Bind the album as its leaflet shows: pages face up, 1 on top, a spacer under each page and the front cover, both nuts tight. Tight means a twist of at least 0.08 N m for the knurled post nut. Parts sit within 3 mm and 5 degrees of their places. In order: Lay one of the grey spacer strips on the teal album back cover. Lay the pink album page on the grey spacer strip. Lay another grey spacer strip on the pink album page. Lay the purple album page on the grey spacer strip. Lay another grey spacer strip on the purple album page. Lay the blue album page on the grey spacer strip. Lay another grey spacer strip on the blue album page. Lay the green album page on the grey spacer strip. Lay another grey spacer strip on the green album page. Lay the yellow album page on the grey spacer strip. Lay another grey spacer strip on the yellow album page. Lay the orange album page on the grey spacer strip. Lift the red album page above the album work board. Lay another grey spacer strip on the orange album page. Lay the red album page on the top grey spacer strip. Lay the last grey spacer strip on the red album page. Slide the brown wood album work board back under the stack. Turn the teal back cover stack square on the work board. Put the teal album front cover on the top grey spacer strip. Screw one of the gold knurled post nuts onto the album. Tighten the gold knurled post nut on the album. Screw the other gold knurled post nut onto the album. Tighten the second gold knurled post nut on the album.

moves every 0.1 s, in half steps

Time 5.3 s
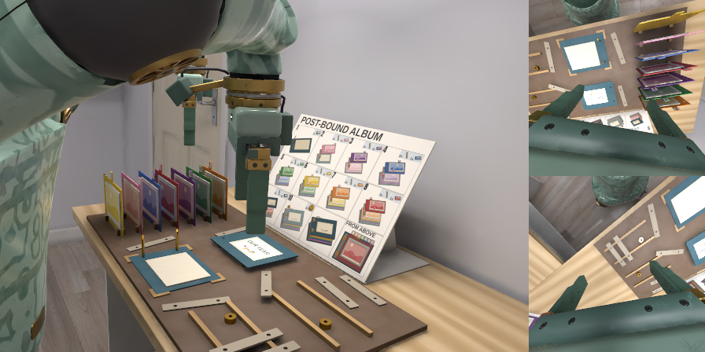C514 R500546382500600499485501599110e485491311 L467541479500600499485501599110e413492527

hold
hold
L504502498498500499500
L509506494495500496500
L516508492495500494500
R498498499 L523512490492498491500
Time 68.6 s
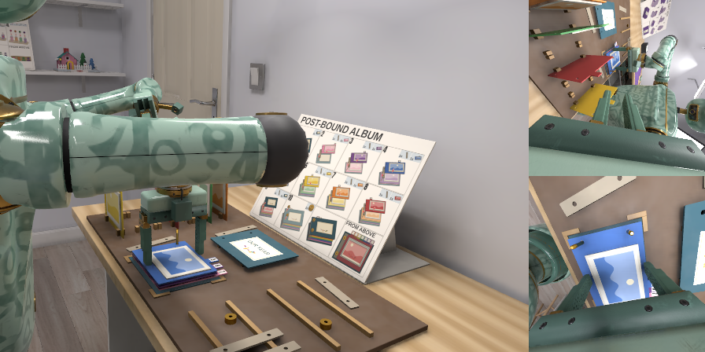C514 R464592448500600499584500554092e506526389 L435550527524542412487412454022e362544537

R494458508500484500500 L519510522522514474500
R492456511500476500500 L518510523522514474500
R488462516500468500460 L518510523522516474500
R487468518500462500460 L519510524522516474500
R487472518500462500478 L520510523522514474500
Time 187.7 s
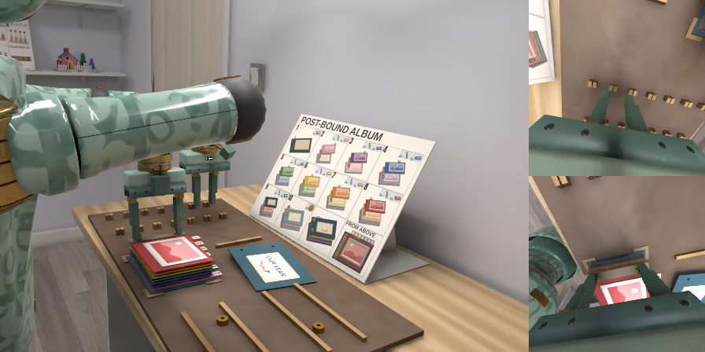C514 R454587460507599487586501551074e492517410 L471585510500600500414500450028e402532532

hold
hold
R498500499502500501514
hold
hold
hold
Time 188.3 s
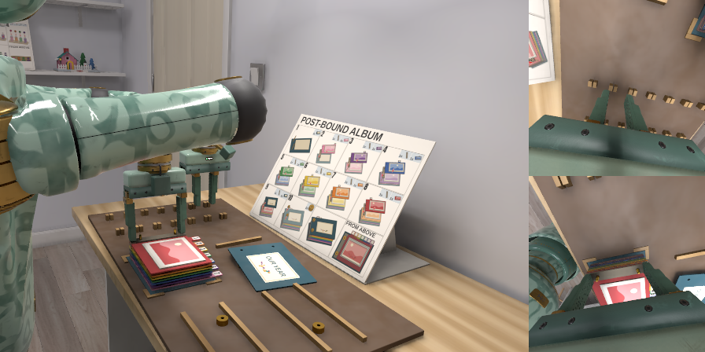C514 R454587460506599488586501551088e493517409 L471585510500600500414500450028e402532532

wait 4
R500498500
R500486500
R498472499
R500466497
R502470497500500500462
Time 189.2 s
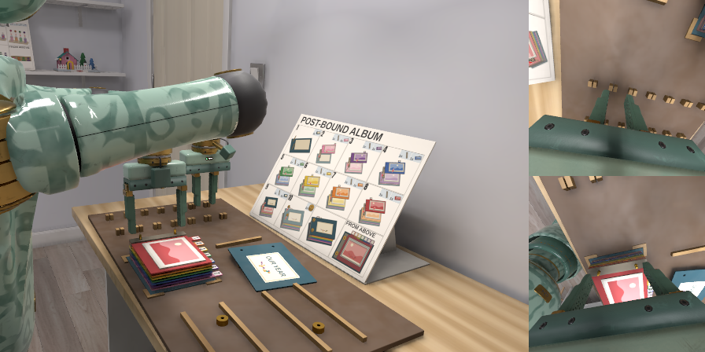C514 R454582460506599488586501551088e493514409 L471585510500600500414500450028e402532532

R519484492
R537498480502502501500
R561504468504504501500
R577506461506506502500
R584508458506506502500
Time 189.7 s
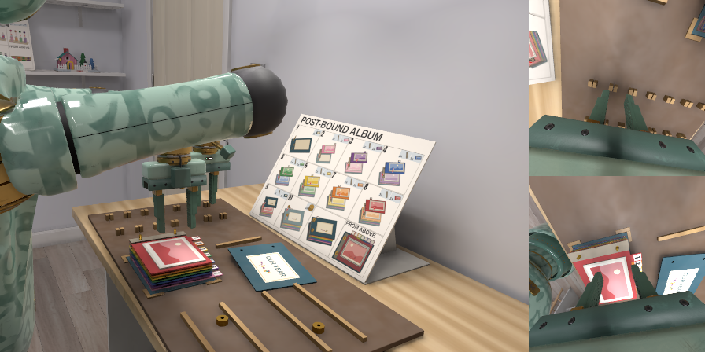C514 R465581455505599490587500549050e500513398 L471585510500600500414500450028e402532532

R585510457503506502500
R586508455503506502500
R588508456504506501500
R588508456504506501500
R588508456504506501500
